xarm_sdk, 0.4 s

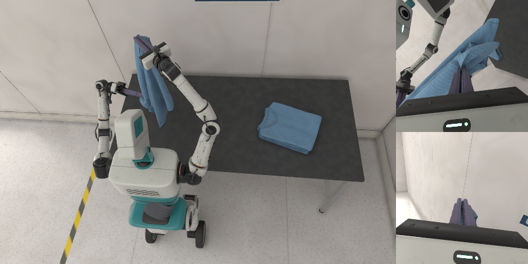R 463 3 1640, 71 70 0, 70 -71 0, 7. L 465 88 1225, -20 -98 -5, 46 -5 -89, 4. Base. Camera -527 -461 2553, 50 14 -86, 11 -99 -9
right.set_servo_cartesian([462.7, 2.5, 1640.2, 100.4, -89.8, 124.3])
right.set_gripper_position(45)
left.set_servo_cartesian([465.0, 88.0, 1225.1, -93.5, 27.1, 166.7])
left.set_gripper_position(26)
base.move(0.0, 0.0, 0.0)

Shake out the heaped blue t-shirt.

right.set_servo_cartesian([462.6, 2.6, 1640.6, 71.0, -89.8, 153.7])
right.set_gripper_position(50)
left.set_servo_cartesian([465.0, 88.4, 1225.3, -93.5, 27.1, 166.7])
left.set_gripper_position(35)
